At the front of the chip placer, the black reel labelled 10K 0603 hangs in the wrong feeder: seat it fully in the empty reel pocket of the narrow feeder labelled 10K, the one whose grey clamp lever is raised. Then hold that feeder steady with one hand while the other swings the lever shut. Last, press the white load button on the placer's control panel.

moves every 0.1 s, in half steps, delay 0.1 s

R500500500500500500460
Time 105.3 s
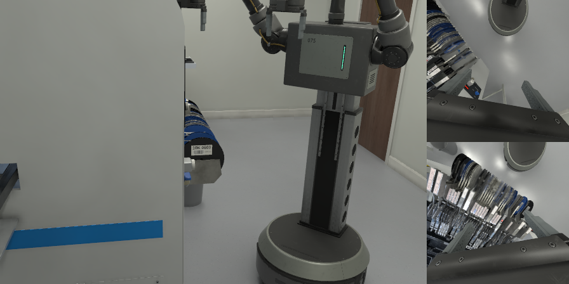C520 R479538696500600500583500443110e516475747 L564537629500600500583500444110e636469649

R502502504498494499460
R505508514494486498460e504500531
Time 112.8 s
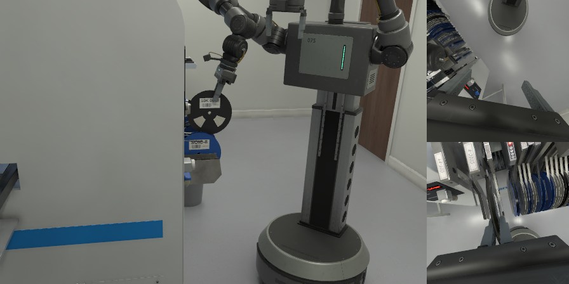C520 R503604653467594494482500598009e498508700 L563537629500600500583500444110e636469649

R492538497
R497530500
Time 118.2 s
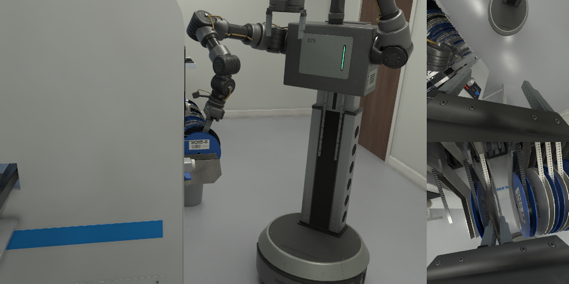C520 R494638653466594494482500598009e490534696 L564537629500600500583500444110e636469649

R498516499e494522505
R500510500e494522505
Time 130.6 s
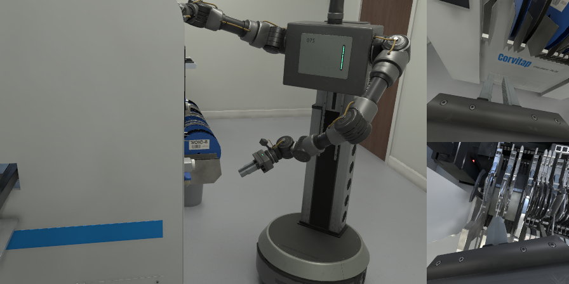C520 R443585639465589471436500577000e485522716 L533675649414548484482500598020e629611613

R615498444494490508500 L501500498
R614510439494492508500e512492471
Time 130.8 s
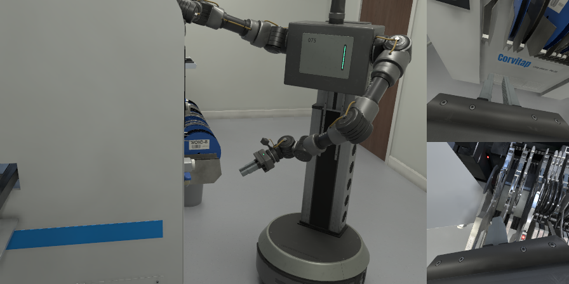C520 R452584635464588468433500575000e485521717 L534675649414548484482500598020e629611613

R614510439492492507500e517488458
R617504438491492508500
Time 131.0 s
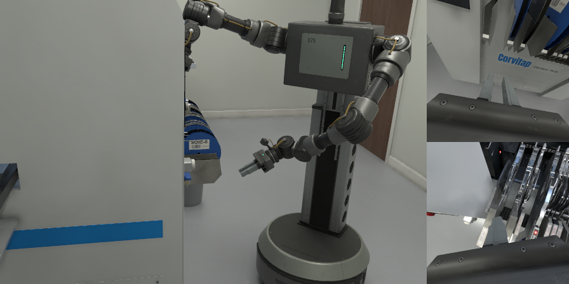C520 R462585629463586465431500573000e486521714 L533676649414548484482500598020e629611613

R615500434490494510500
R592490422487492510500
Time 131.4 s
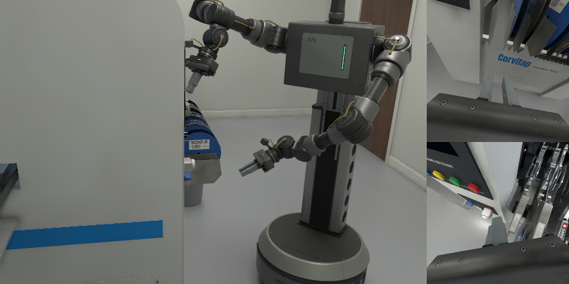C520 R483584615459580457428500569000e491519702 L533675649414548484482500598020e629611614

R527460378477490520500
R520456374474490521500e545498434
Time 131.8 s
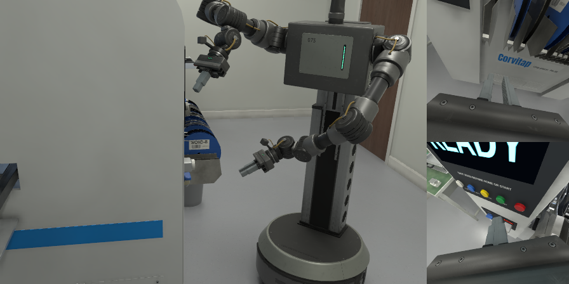C520 R489577590452566443423500564000e500519688 L533676649414548484482500598020e629611614

R516492379471502528500
R517514385468508529500
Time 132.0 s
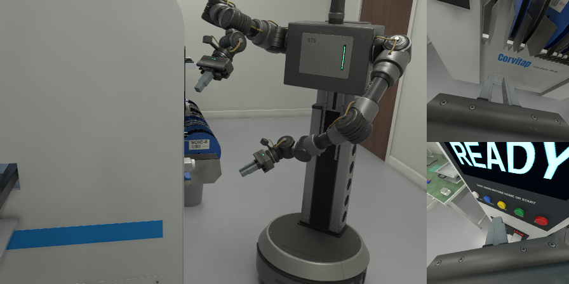C520 R491574578448557437423499563000e505520681 L533676649414548484482500598020e629611614

R518524390467512530500
R514530398467514530500
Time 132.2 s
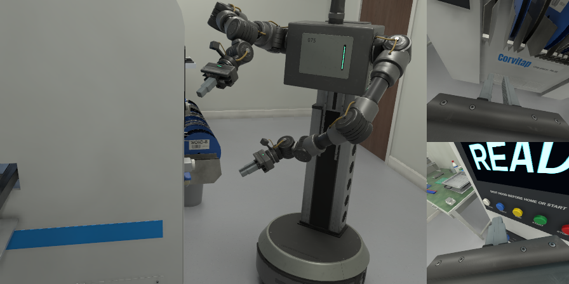C520 R493577564439541432426499567000e515528668 L533676649414548484482500598020e629611614

R507528408469514527500
R490520430477510520500
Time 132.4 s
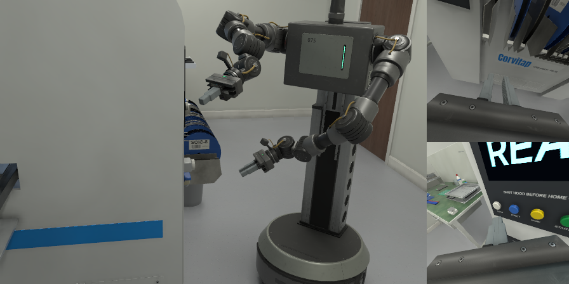C520 R494579557434531432428499570000e520532664 L533676649414548484482500598020e629611614

R473510452485506514500
R461502475491504508500
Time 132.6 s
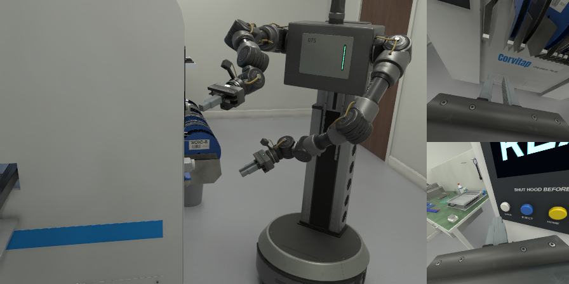C520 R493581550430522432430500572000e528540657 L533676649414548484482500598020e629611614

R460500490
R465500496
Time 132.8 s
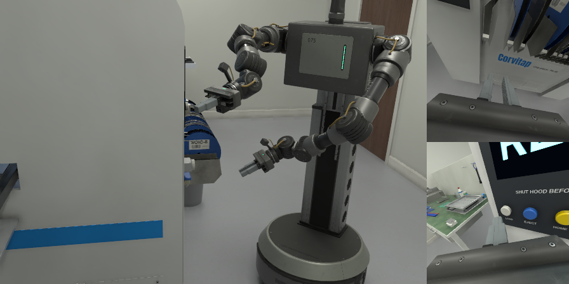C520 R490581548429519433431500573000e531544655 L533676649414548484482500598020e629611614

R472498497
R482498497
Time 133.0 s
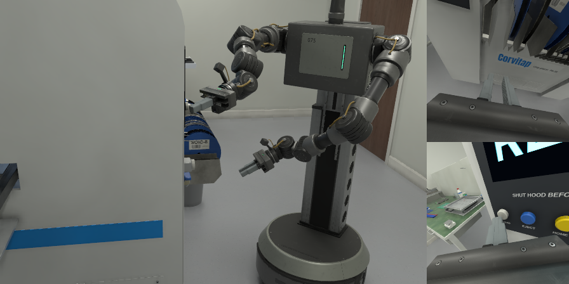C520 R486581547429519433431500573000e531545655 L533676649414548484482500598020e629611614

R488500499
hold
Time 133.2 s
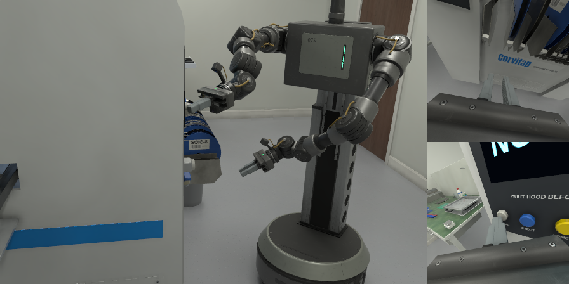C520 R486581547429519432431500573000e531546655 L533676649414548484482500598020e629611614

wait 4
L498500499
L497502498
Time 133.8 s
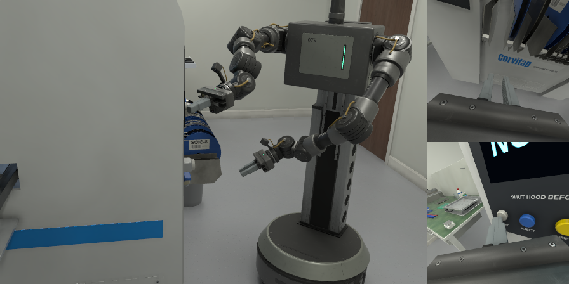C520 R486581547429519432431500573000e531546655 L533676649414548484482500598020e629611614

hold
hold
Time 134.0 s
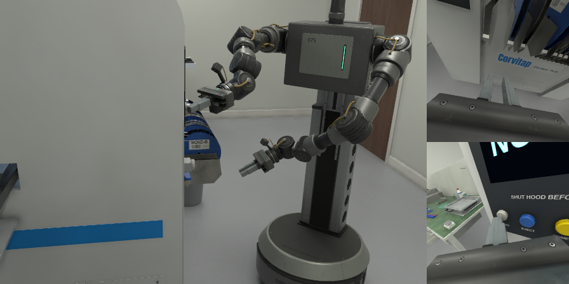C520 R486581547429519432431500573000e531546655 L533676649414548484482500598020e629611614

L500500500
hold
R497500500
R506498502
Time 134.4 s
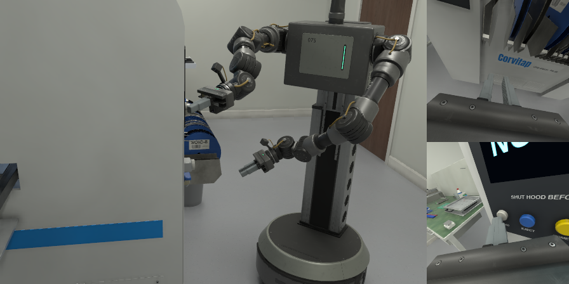C520 R486581547429519432431500573000e531546655 L533676649414548484482500598020e629611614

R521498506500500500530
R537498511
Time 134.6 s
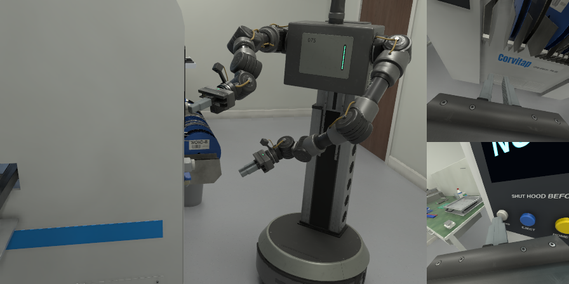C520 R487581547429519432431500573000e530545655 L533676649414548484482500598020e629611614

R552500517
R562498524e502474501
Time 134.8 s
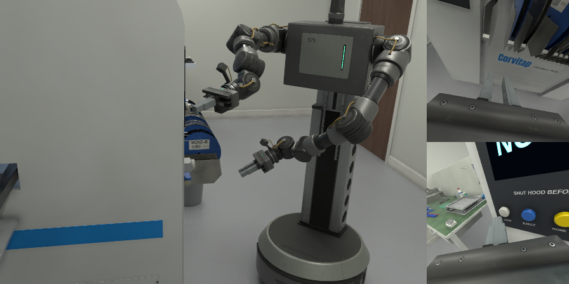C520 R492581549429519432431500573000e530543656 L533676649414548484482500598020e629611614

R564500528e498480503
R561500531e496484505
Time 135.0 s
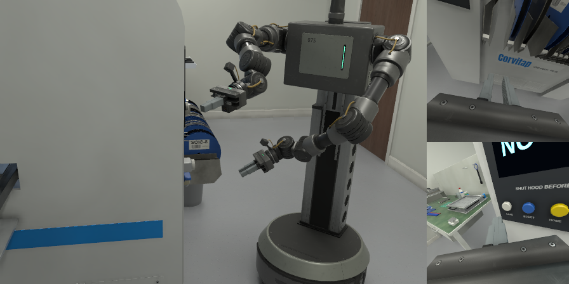C520 R499581552429519432431500572000e530541656 L533676649414548484482500598020e629611614

R548500529
R533498523
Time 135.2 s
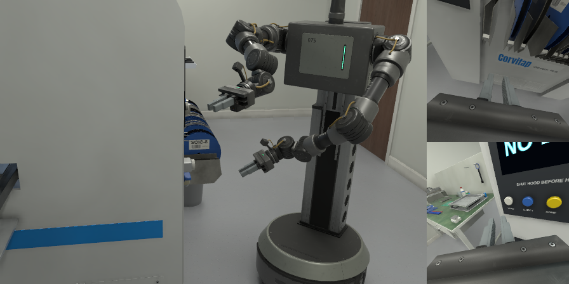C520 R504581555429519432431500572028e529540657 L533676649414548484482500598020e629611614

R520500513
hold
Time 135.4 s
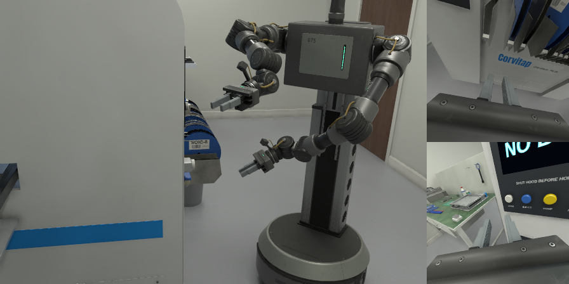C520 R506581556429519432431500572030e529539657 L533676649414548484482500598020e629611614

hold
R499500502
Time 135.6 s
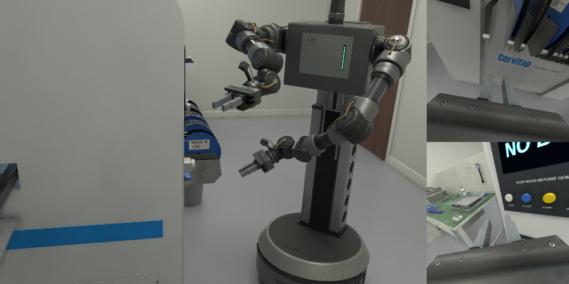C520 R507581556429519432431500572030e529539657 L533676649414548484482500598020e629611614

hold
hold
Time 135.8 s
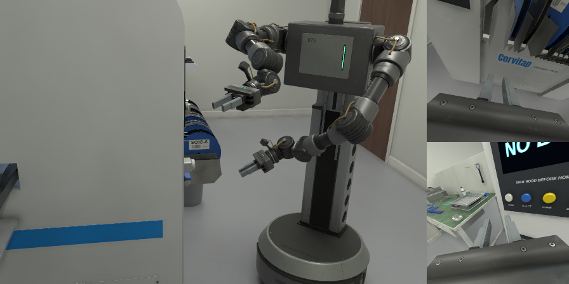C520 R506581556429519432431500573030e529539657 L533676649414548484482500598020e629611614

hold
hold
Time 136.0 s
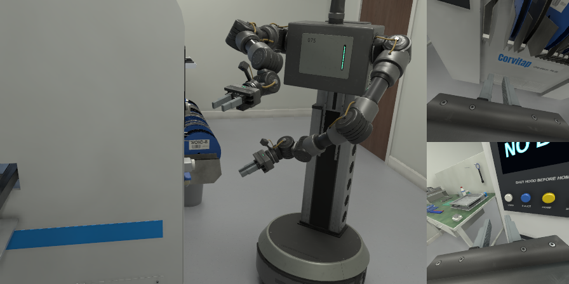C520 R506581557429519432431500573030e529539657 L533676649414548484482500598020e629611614

hold
hold
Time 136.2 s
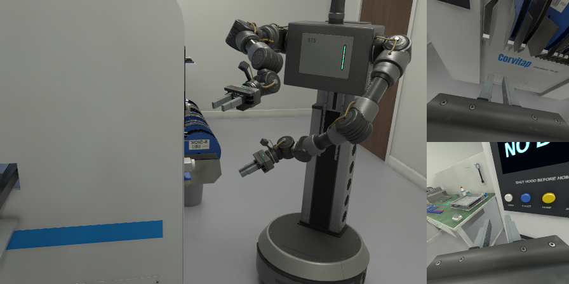C520 R506581556429519432431500573030e529539657 L533676649414548484482500598020e629611614

hold
hold
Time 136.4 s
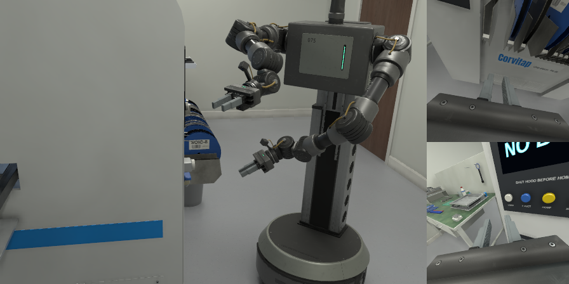C520 R506581556429519432431500573030e529539657 L533676649414548484482500598020e629611614

hold
hold
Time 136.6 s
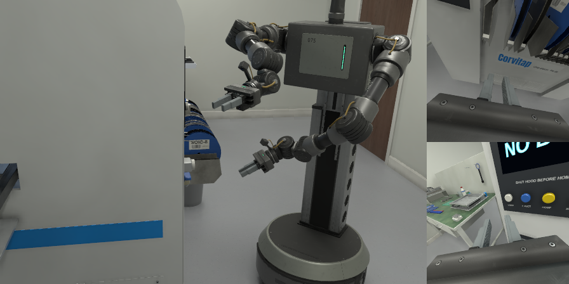C520 R506581557429519432431500573030e529539657 L533676649414548484482500598020e629611614

done
